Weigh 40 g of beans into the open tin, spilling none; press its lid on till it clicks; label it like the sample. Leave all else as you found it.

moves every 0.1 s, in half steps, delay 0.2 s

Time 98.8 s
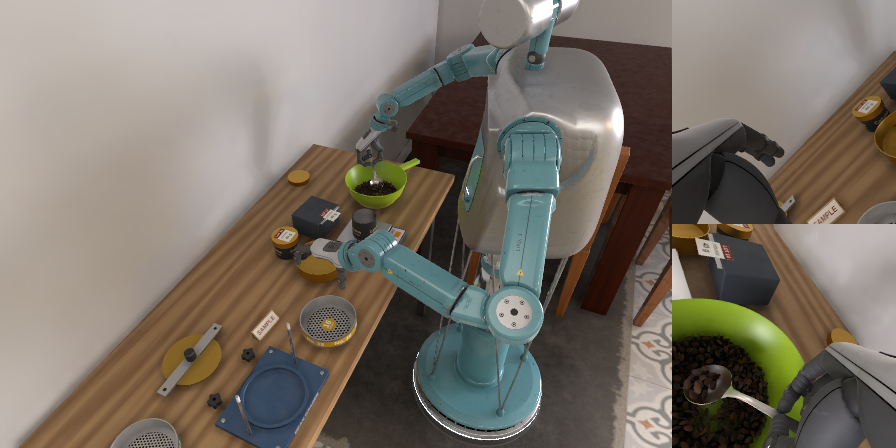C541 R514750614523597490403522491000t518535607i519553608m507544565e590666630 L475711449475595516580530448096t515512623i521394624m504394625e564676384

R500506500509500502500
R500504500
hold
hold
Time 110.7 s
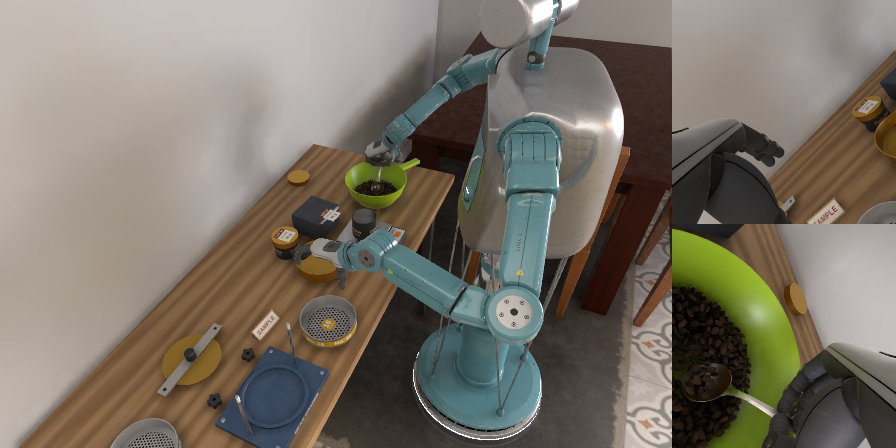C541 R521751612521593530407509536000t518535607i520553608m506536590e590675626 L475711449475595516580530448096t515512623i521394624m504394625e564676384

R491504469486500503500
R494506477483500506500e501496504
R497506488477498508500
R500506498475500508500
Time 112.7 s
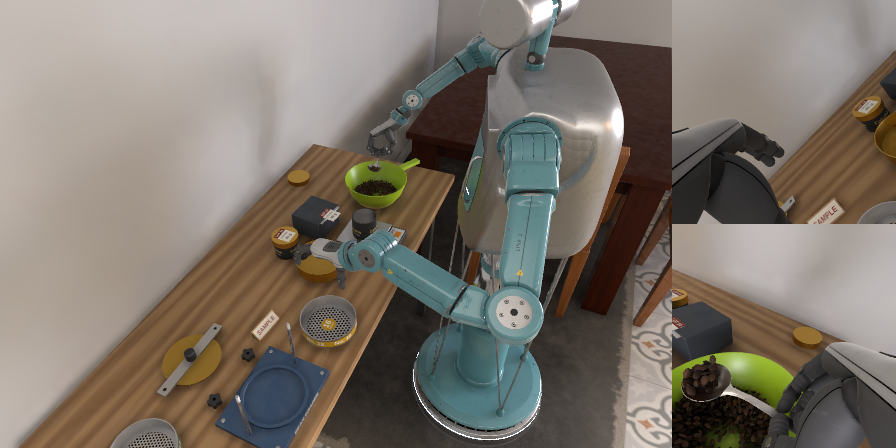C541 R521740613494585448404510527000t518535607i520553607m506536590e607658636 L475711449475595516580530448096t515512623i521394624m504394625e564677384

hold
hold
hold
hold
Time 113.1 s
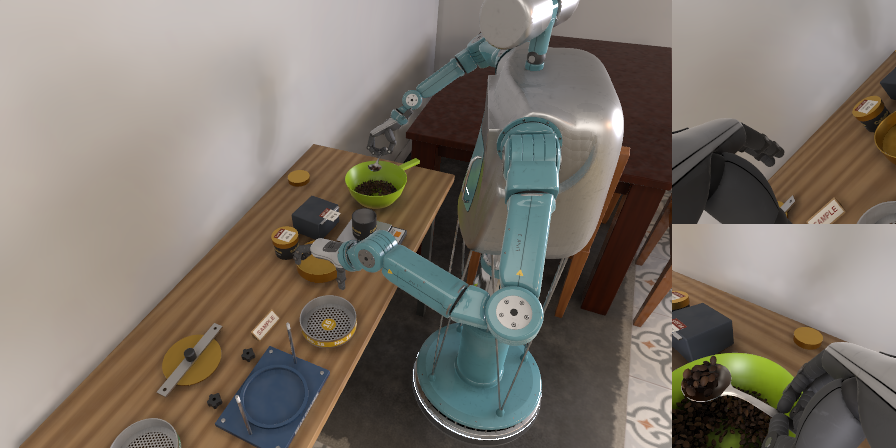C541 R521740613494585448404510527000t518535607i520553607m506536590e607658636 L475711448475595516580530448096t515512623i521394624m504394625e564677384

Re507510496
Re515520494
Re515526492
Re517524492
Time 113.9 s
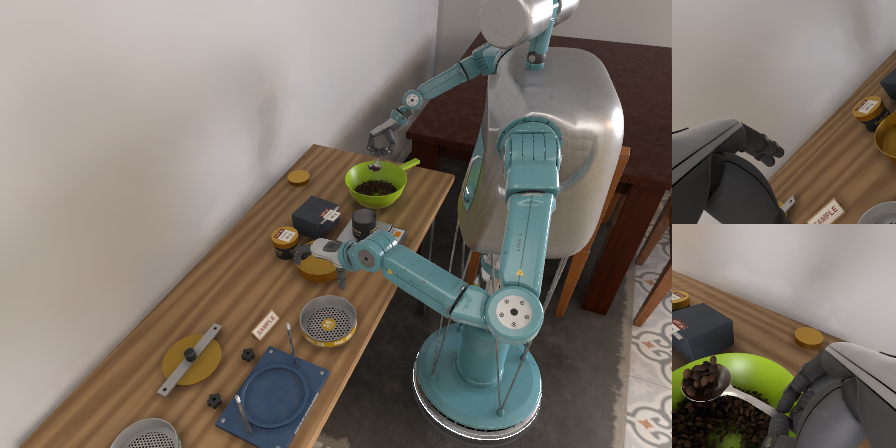C541 R521740613494585448404510526000t518535607i520553607m506536590e612666633 L475711448475595516580530448096t515512623i521394624m504394625e564676384

Re516540480
Re515542478
Re514546472
Re513550468
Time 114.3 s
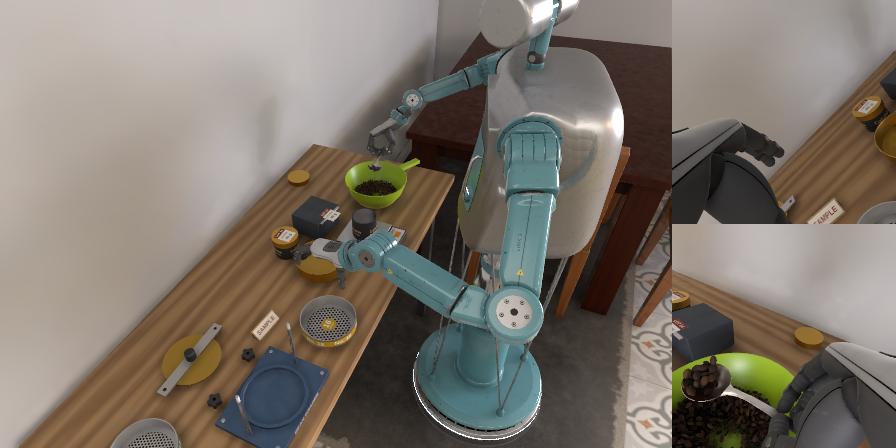C541 R521740613494585448404510526000t518535607i520553607m506536590e615672630 L475711449475595516580530448096t515512623i521394624m504394625e564676384

Re509554463
Re506556457
Re501554454
Re496552451
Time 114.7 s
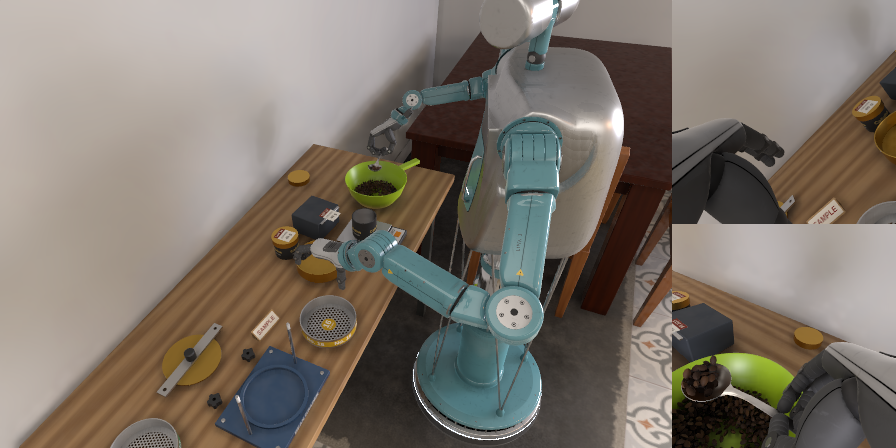C541 R521740613494585448404510526000t518535607i520553607m506536590e617685621 L475711449475595516580530448096t515512623i521394624m504394625e564676384

Re489552447
R498500500502500500500e484550444
R499484496522500499500e497532462
R502458489557500498500e517510486
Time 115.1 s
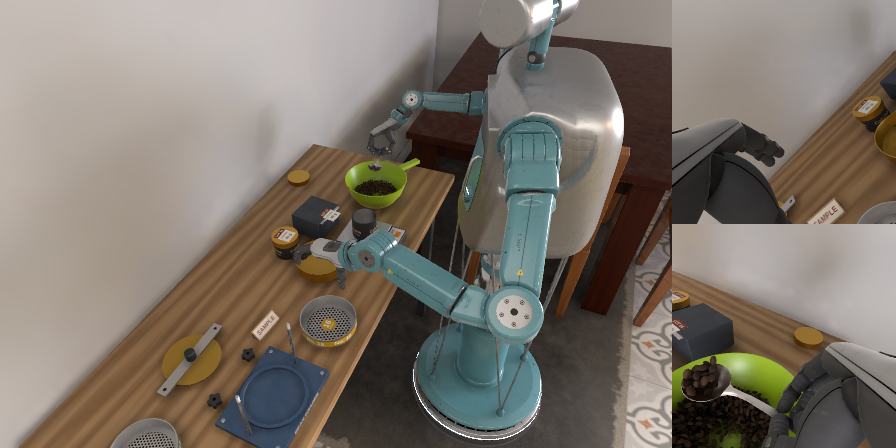C541 R521740613494585448404510527000t518535607i520553608m506536590e616697610 L475711449475595516580530448096t515512623i521394624m504394625e564676384

R503452487566500517500e546504487
R507468488548498544500e573514460
R509496496512494551500e573510460
R506520507476490539500e543492492
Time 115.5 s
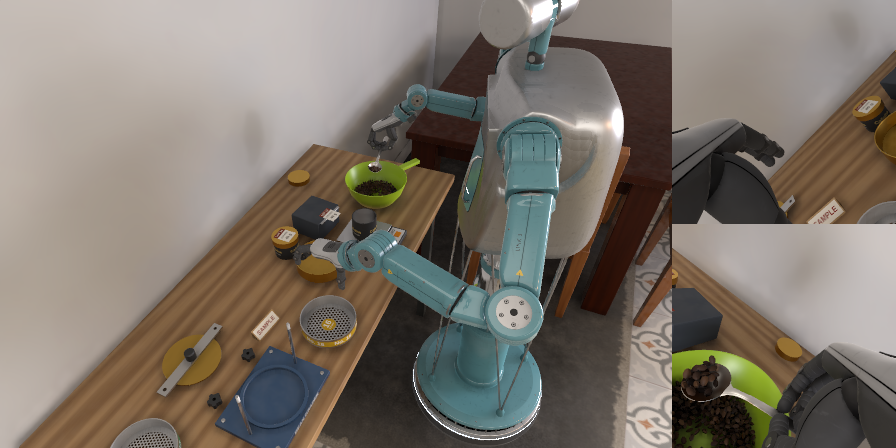C541 R521733612482597484405486527000t518535607i520553607m506536590e624699604 L475711448475595516580530448096t515512623i521394624m504394625e564677384

R497532515454490523500e504492509
R492534516441494494500e461492528
R489528507437494460500
R492508500454492429500
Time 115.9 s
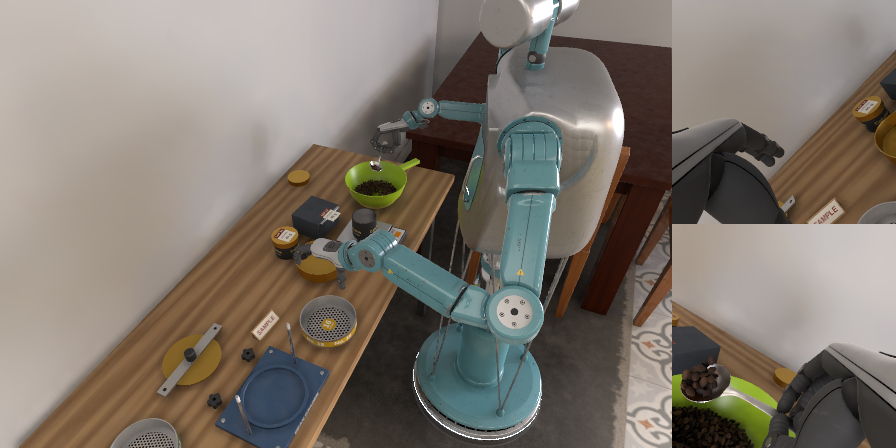C541 R521738613469585457406479527000t518535607i520553608m506536590e626698605 L475711449475595516580530448096t515512623i521394624m504394625e564676384

R494492499481492412500
R492474502517494416500
R492462500547494437500
R495462497560494483500
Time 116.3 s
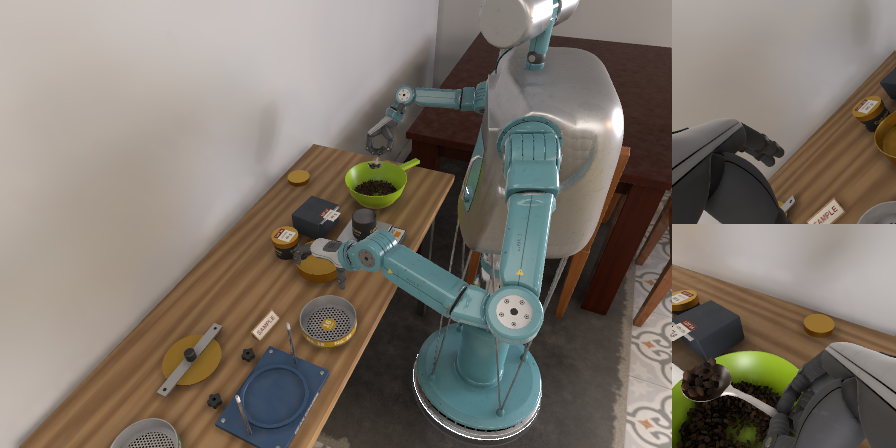C541 R521737612518580442410537523000t518535607i520553607m506536590e605688619 L475711449475595516580530448096t515512623i521394624m504394625e564676384

R500474492554492526500
R509506494514494550500
R511532503476496553500
R509538510462500540500
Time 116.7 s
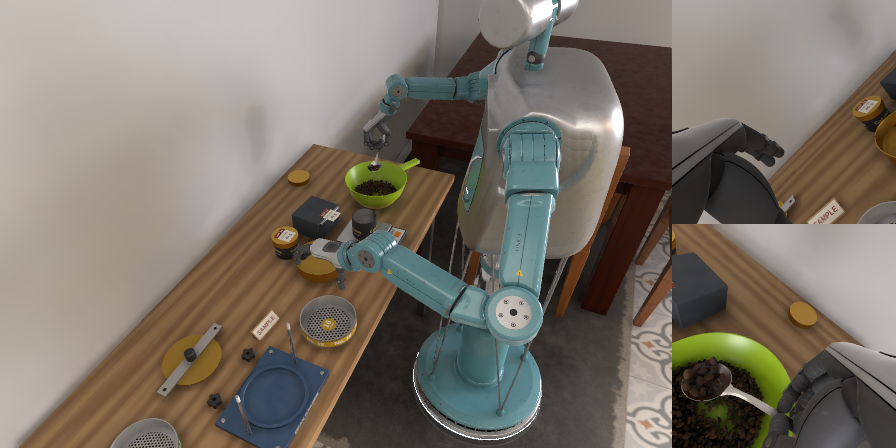C541 R520732612517595472408526531000t518535607i520553607m506536590e605685622 L475711448475595516580530448096t515512623i521394624m504394625e564676384

R502530510466502523500
R499516504
R500506500494500501500
R500500500
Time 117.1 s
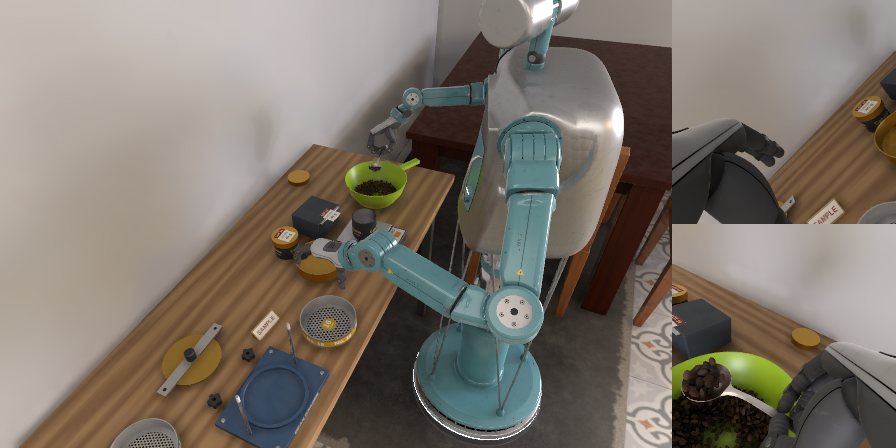C541 R521739613494587451404509527000t518535607i520553607m506536590e618688619 L475711449475595516580530448096t515512623i521394624m504394625e564676384

hold
hold
hold
hold
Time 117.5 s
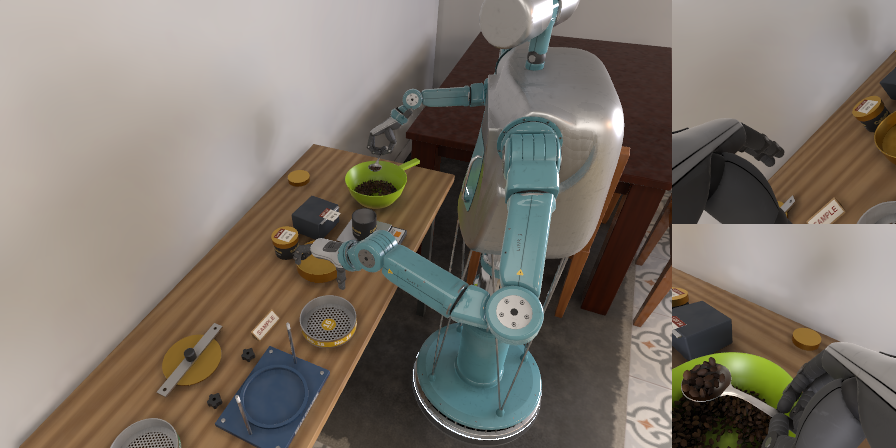C541 R521739613495587451404509527000t518535607i520553607m506536590e618688619 L475711449475595516580530448096t515512623i521394624m504394625e564676384

hold
R498496490498498500500
R493494479498496500500
R487492462500494498500
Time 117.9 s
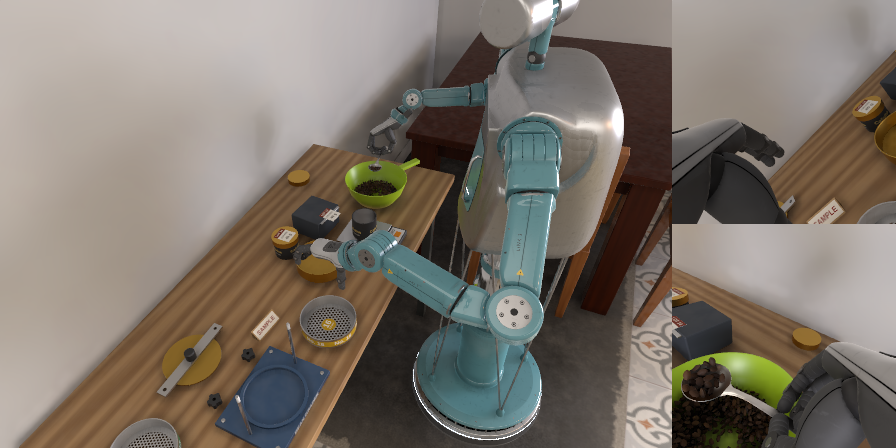C541 R521739612495587450404509526000t518535607i520553607m506536590e618688619 L475711449475595516580530448096t515512623i521394624m504394625e564676384

R481490447500492498500
R474490428498488499500
R469492413498486499500
R464498402500484498500
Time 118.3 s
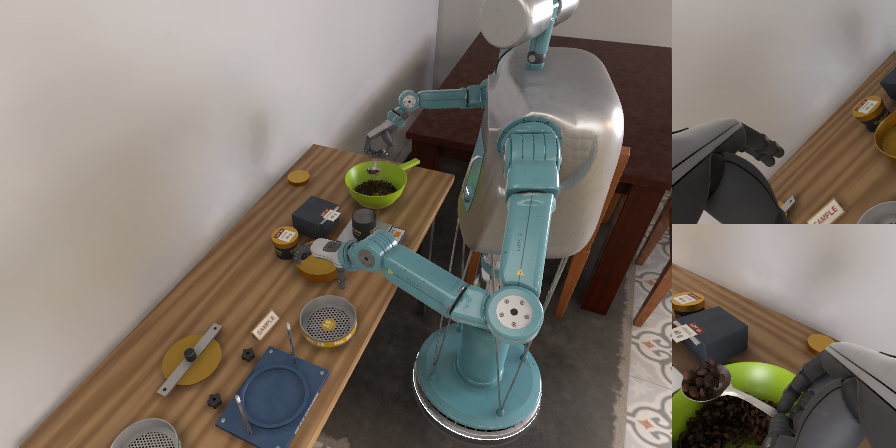C541 R517737601499586449403510520000t518535607i520553607m506536590e613690618 L475711449475595516580530448096t515512623i521394624m504394625e564676384

R462504396500484498500
R465512397498484499500
R467518407498486499500
R473518424498488499500
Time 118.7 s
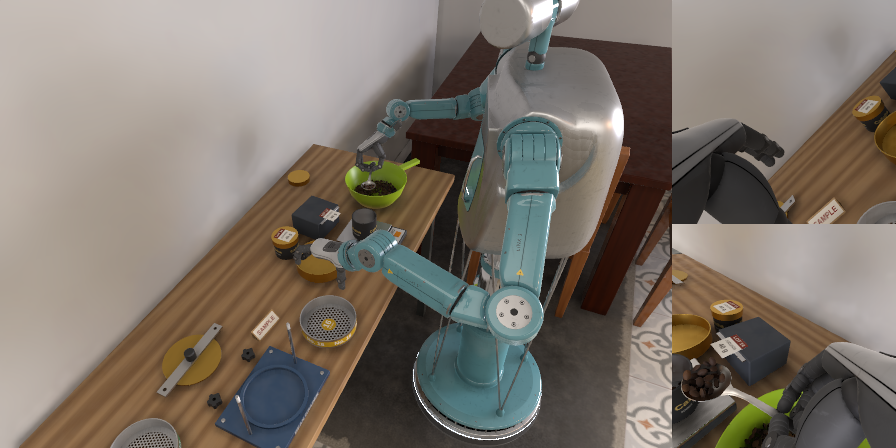C541 R509738579506586449401512508000t518535607i520553607m506536590e602696611 L475711448475595516580530448096t515512623i521394624m504394625e564676384

R479518439498490500500
R486514458500492500500
R490510474500496500500
R495506489
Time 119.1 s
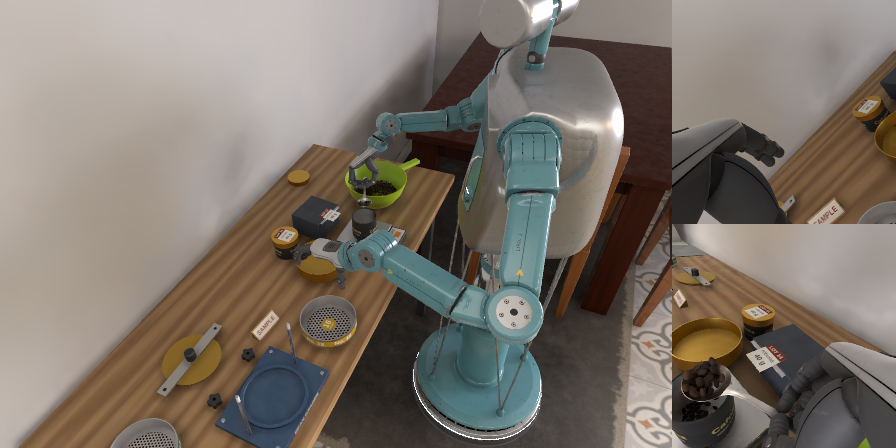C541 R504742566511585449401513500000t518535607i520553607m506536590e594699604 L475711449475595516580530448096t515512623i521394624m504394625e564676384

hold
hold
R500500500
hold
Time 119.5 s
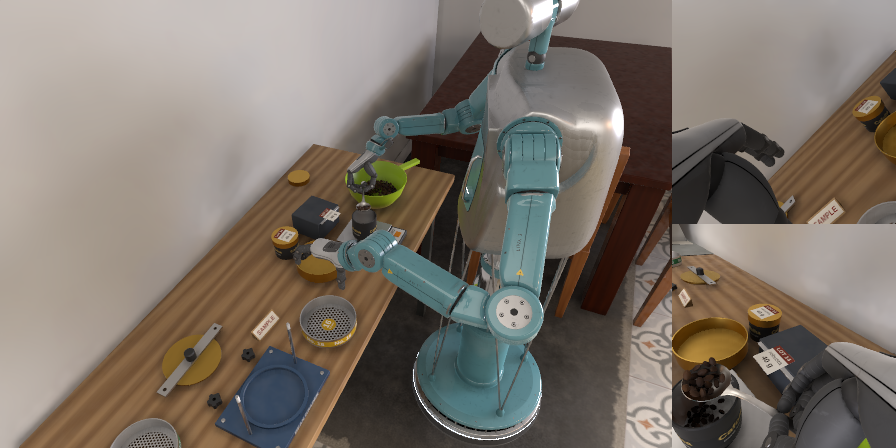C541 R504743564511585449401513500000t518535607i520553607m506536590e594700603 L475711449475595516580530448096t515512623i521394624m504394625e564676384

hold
R498492500515496504500
R496482499533492510500
R495474495555490515500
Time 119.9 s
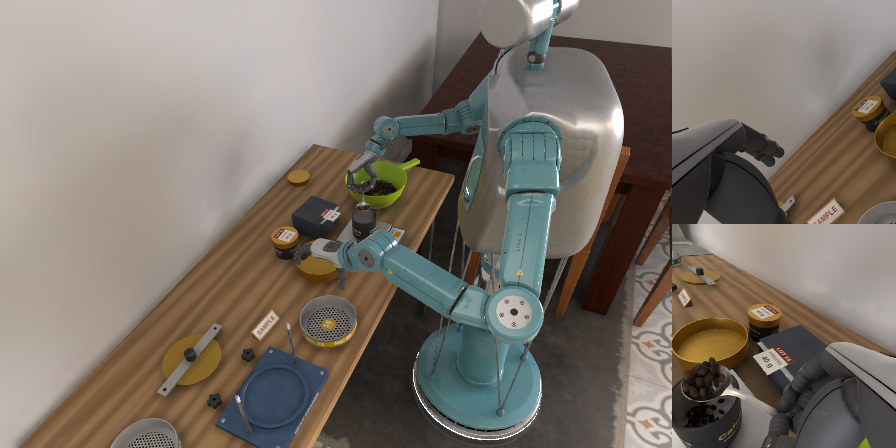C541 R504743565511586450401512500000t518535607i520553607m506536590e594700603 L475711449475595516580530448096t515512623i521394624m504394625e564676384

R493468489571488522500
R497464478575486527500
R501466471573486528500
R506470466570488526500
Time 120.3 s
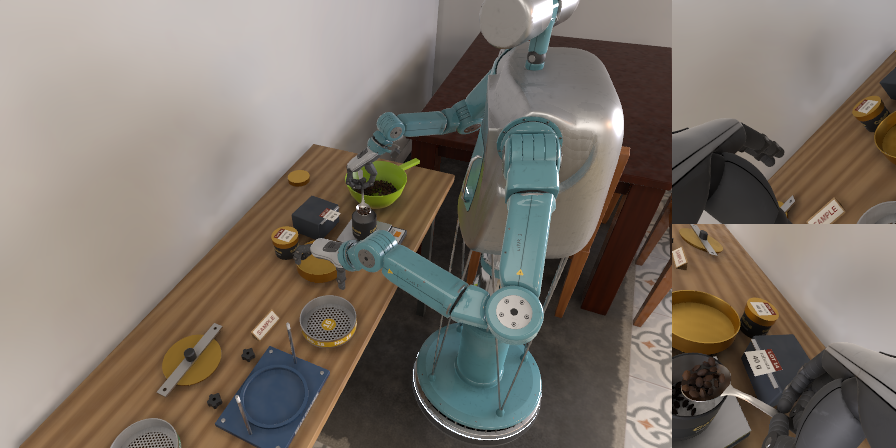C541 R502737564499600498400499493000t518535607i520553607m506536590e590700602 L475711448475595516580530448096t515512623i521394624m504394625e564676384

R507474461568490525500
R510478456566492525500
R513482454564492528500
R519488450565490530500
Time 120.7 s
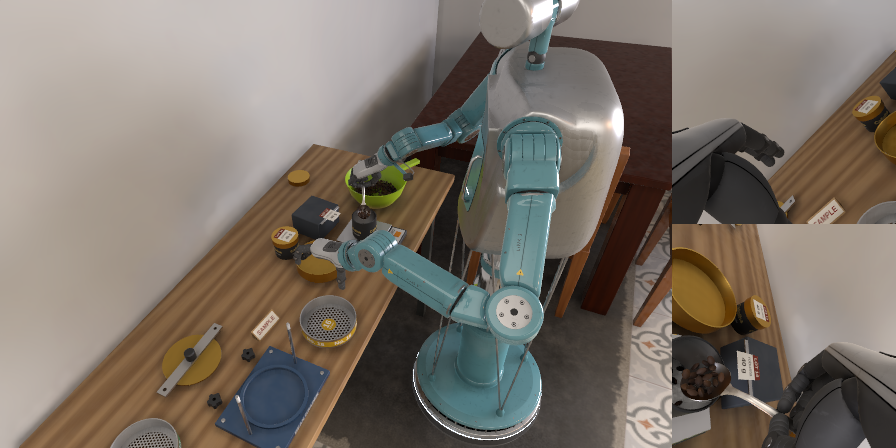C541 R503730557480586546403487481000t518535607i520553607m506536590e586703592 L475711449475595516580530448096t515512623i521394624m504394625e564676384

R522492447565490532500
R526500444568490533500
R530506443569490537500
R530514447567490537500e494508450
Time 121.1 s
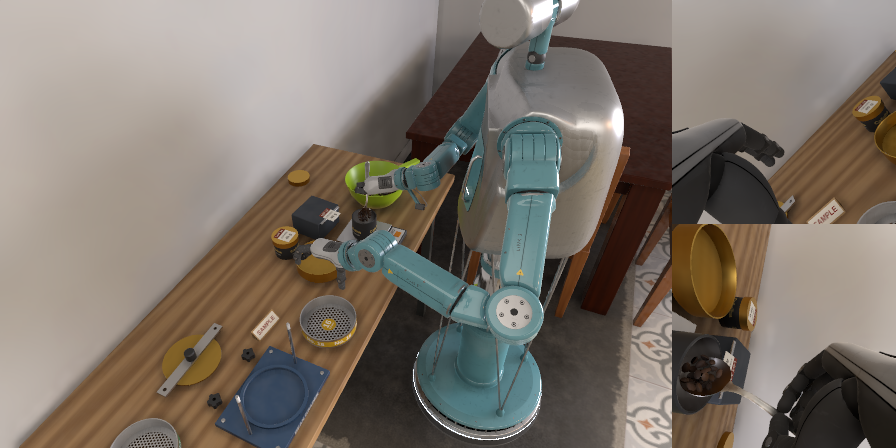C541 R507728547460548578408479466000t518536606i520553607m506536590e584707581 L475711449475595516580530448096t515512623i521394624m504394625e564676384

R530518454562490534500e493506454
R523518466550490527500e494504460
R517516475536494520500
R509510487519496512500
